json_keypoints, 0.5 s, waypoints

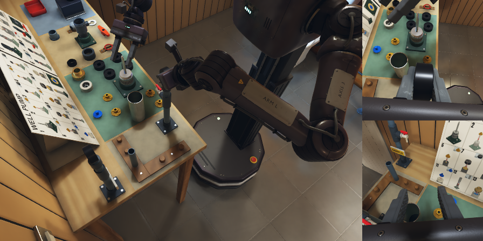R 536 -188 295, 66 45 -60, 57 -82 0, 46. L 448 -45 307, 3 -71 -70, -100 -6 1, 22. Base. Camera 733 433 939, -32 -41 -85, -84 55 5
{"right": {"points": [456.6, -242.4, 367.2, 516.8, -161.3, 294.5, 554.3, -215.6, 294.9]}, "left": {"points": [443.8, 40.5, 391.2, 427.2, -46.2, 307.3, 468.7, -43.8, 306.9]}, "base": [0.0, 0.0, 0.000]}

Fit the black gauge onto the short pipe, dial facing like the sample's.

{"right": {"points": [457.1, -242.5, 367.0, 517.2, -161.4, 294.2, 554.7, -215.8, 294.5]}, "left": {"points": [443.6, 40.0, 391.5, 415.1, -47.4, 307.6, 480.5, -43.6, 307.1]}}
